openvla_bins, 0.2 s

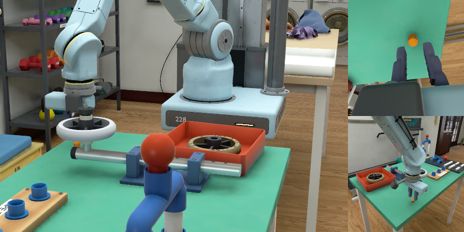R -208 37 1305, -1 96 26, -96 -8 26, 25. Camera 1198, 1 -97 -26

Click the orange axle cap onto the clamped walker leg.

127 138 130 128 128 128 89
